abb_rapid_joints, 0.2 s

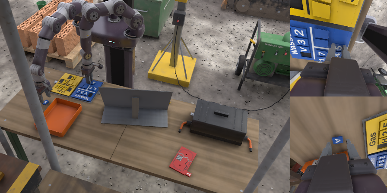R joints 2 73 10 56 0 41 98, 576 -208 44, 0 0 -100, -99 17 0, 50. L joints -42 46 34 95 1 6 -48, 307 -35 29, -1 0 -100, -100 -1 1, 24. Torso joints 842. Base. Camera 1566 722 1270, -69 -20 -69, -31 95 5
T_ROB_R: MoveAbsJ [2.0,72.7,10.0,56.2,-0.3,41.3,98.0], vmax, fine, tool0;
T_ROB_R: g_MoveTo 49.8;
T_ROB_L: MoveAbsJ [-42.1,46.3,33.7,95.0,1.1,5.5,-48.2], vmax, fine, tool0;
T_ROB_L: g_MoveTo 23.8;
Set_torso [842.1];
Set_base [0.0,0.0,0.0];

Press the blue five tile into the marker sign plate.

T_ROB_R: MoveAbsJ [2.0,72.8,9.8,56.0,-0.3,41.6,98.0], vmax, fine, tool0;
T_ROB_L: MoveAbsJ [-41.9,48.0,33.8,93.6,1.8,5.4,-49.0], vmax, fine, tool0;
Set_torso [840.8];
Set_base [-0.1,-0.1,0.0];
